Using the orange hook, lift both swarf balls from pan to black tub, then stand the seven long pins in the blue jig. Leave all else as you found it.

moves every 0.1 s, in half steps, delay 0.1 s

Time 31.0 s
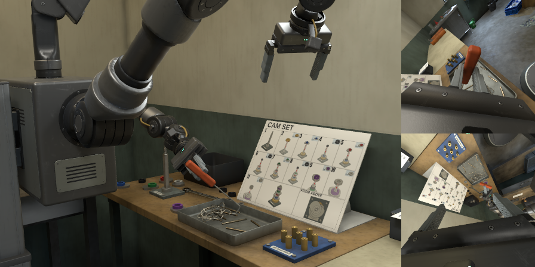C510 R551516514486582555403500474110e502471440 L500589585537536415430571500021e424536675

L474498496
L472494496500500504500
L486486497499498512500
L504476498495496522500
L516468497496496528500
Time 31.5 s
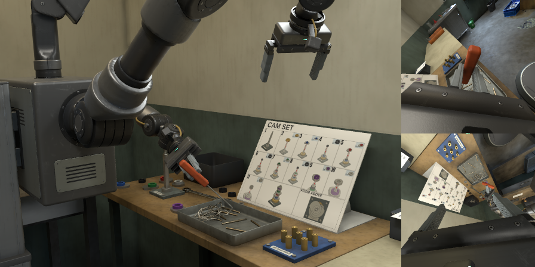C510 R551516514486582555403500474110e502471440 L495588584536538415426568499021e422535677

L518468497496496530500
L520470499496496528500
L524472501494496528500
L534476504494496530500
L542478503494496532500
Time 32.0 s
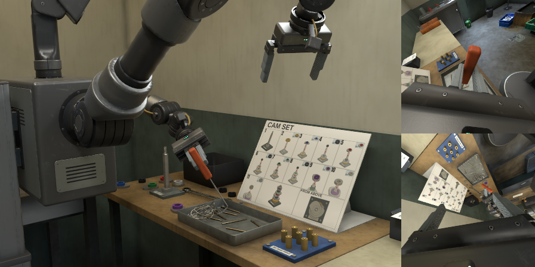C510 R551516514486582555403500474110e501471440 L501581584529543414412547493021e426528674

L544482503496496532500
L546482503496494532500
L544482505494494532500
L544480505494494532500
L540472504496496528500
